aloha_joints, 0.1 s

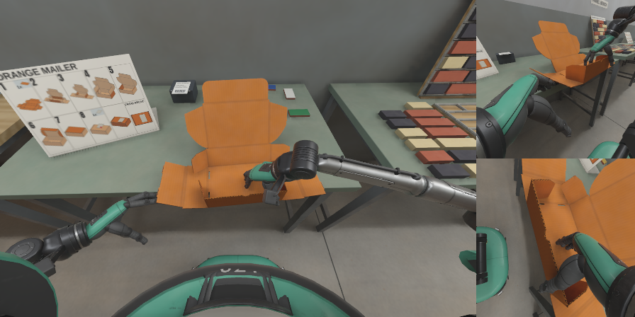R joints 55 54 -76 130 51 -67 25, 333 -76 868, -14 -15 -98, 63 75 -20, 96, tips 17 -9 123, 21 104 125, 4 108 124, -12 107 121, -29 104 102. L joints -47 21 31 123 108 -61 -48, 252 251 865, 8 -70 -71, -89 27 -36, 96, tips 15 12 123, 21 -105 124, 4 -106 125, -12 -107 122, -28 -105 102. Torso joints 291. Base. Head 0 48. Camera 109 -1 1339, 61 0 -79, 0 -100 0
[-0.816, 0.375, 0.543, 2.150, 1.888, -1.069, -0.837, 1.00, 0.015, 0.012, 0.123, 0.021, -0.105, 0.124, 0.004, -0.106, 0.125, -0.012, -0.107, 0.122, -0.028, -0.105, 0.102, 0.954, 0.946, -1.319, 2.269, 0.893, -1.161, 0.433, 1.00, 0.017, -0.009, 0.123, 0.021, 0.104, 0.125, 0.004, 0.108, 0.124, -0.012, 0.107, 0.121, -0.029, 0.104, 0.102, 0.291, 0.000, 0.000, 0.000, -0.001, 0.837]

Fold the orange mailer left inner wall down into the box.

[-0.801, 0.387, 0.543, 2.139, 1.901, -1.086, -0.846, 1.00, 0.015, 0.012, 0.123, 0.021, -0.105, 0.125, 0.003, -0.107, 0.125, -0.013, -0.107, 0.122, -0.028, -0.105, 0.102, 0.959, 0.922, -1.329, 2.234, 0.923, -1.180, 0.411, 1.00, 0.015, -0.007, 0.123, 0.021, 0.106, 0.124, 0.006, 0.115, 0.124, -0.013, 0.107, 0.122, -0.029, 0.105, 0.102, 0.291, 0.000, 0.000, 0.000, -0.001, 0.836]
